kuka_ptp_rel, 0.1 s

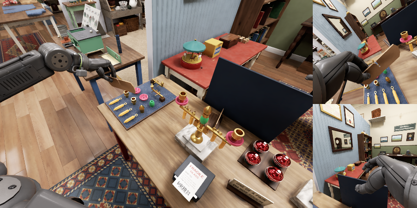R joints 56 76 -34 128 48 -55 95, 539 -261 461, 58 55 -60, 81 -47 35, 44, tips 13 11 105, 20 67 105, 5 68 105, -8 34 56, -18 33 50. L joints 48 84 -42 111 90 -44 8, 519 341 312, 20 -22 -96, -92 30 -26, 0, tips 12 -32 104, 20 -45 105, 5 -43 105, -9 -36 47, -18 -35 43. Torso joints 755. Base. Head 18 46. Camera 129 25 650, 66 21 -72, 31 -95 0

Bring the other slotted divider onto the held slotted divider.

R: PTP_REL {A1 1.21, A2 -1.82, A3 -1.34, A4 -2.57, A5 2.33, A6 0.95, A7 -6.52}
R: GRIP(38.5)
R: SET_thumb({thumb_x -0.2, thumb_y -5.9, thumb_z 1.0})
R: SET_index({index_x 0.0, index_y 2.1, index_z 0.8})
R: SET_middle({middle_x 0.0, middle_y 1.2, middle_z 1.0})
R: SET_ring({ring_x 0.0, ring_y 1.0, ring_z 0.2})
L: PTP_REL {A1 0.24, A2 -0.96, A3 -0.10, A4 0.27, A5 -1.49, A6 -0.52, A7 -2.08}
L: SET_thumb({thumb_x 1.5, thumb_y -0.2, thumb_z -0.1})
